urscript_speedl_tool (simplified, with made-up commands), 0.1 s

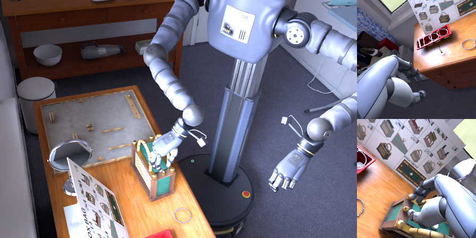R 41 1021 885, 0 100 0, -88 0 -47, 20, tips 15 29 124, 24 64 125, 6 65 125, -10 40 62, -22 40 58. L 410 929 757, 0 100 0, 73 0 68, 21, tips 15 -29 125, 24 -65 125, 6 -65 125, -10 -40 66, -21 -39 59. Base. Camera 1202, 6 67 74, 100 -9 0

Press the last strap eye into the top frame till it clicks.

right: speedl(in_tool([-0.014, 0.000, -0.071, 0.00, 0.00, 0.00]), a=5)
right: rq_move(200)
right: set_thumb([0.000, 0.000, 0.000])
right: set_index([0.000, 0.000, 0.000])
right: set_middle([0.000, 0.000, 0.000])
right: set_ring([0.000, 0.000, 0.012])
right: set_little([0.000, 0.000, 0.000])
left: speedl(in_tool([0.000, 0.000, 0.000, 0.00, 0.00, 0.00]), a=5)
left: rq_move(199)
left: set_thumb([0.000, 0.000, 0.000])
left: set_index([0.000, 0.000, 0.000])
left: set_middle([0.000, 0.000, 0.000])
left: set_ring([0.000, 0.000, 0.000])
left: set_little([0.000, 0.000, 0.000])
set_base([0.000, 0.000, 0.00])
